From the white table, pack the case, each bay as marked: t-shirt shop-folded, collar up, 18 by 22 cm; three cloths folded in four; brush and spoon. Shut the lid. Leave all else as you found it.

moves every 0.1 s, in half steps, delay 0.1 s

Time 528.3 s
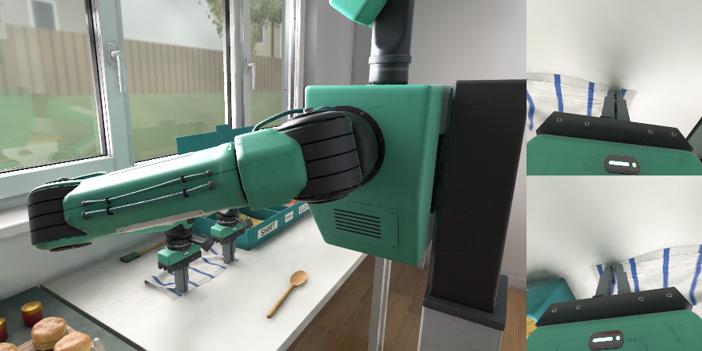C514 R477633505499600500441500419011e548548558 L447633464500600500441500419003e426547378

R507498510500500500519 L495498489500500500527
R507498510 L495500489
R507498507500500500510 L496500491500500500523
R509498509 L496498491
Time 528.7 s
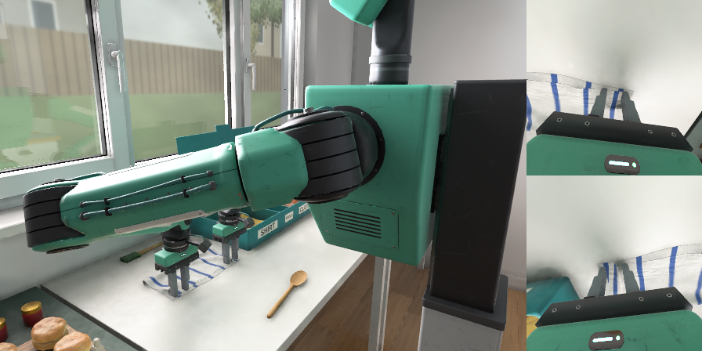C514 R478633507500600500441500419039e550548559 L445633462500600500441500419038e426547376

R509498509500500500506 L496498491500500500506
R507498507 L496498491
R505498504 L497500492
hold
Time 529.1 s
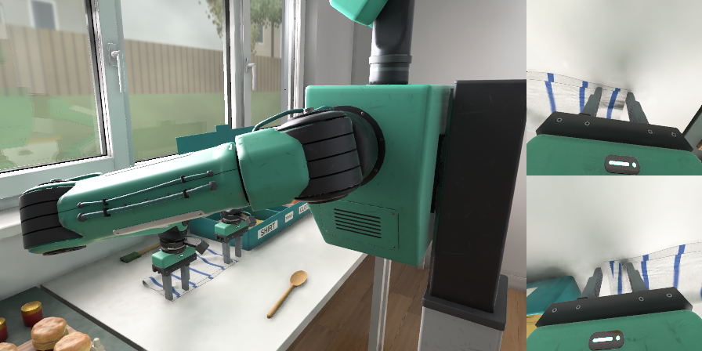C514 R479633508500600500441500419046e551548560 L444633460500600500441500419046e426547374

R503496500 L500496497
R503488500 L502488499
R502478499 L500478500e497486502
R502466499 L500466500e495478503
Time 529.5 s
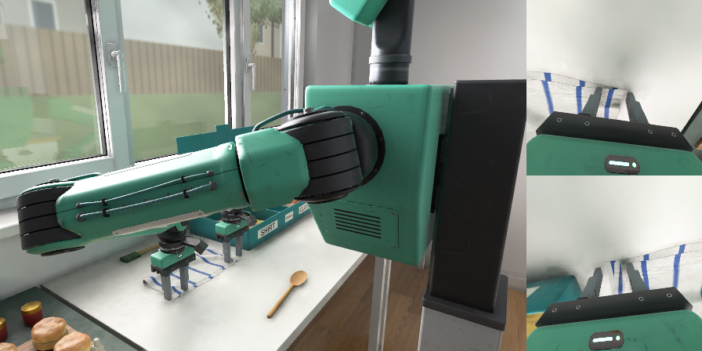C514 R479632509500600500441500419046e552547560 L444632460500600500441500419046e426545374

R503458500 L502456499
R504454499 L504454499
R502454499 L503454500
R500462497e498478504 L502462499
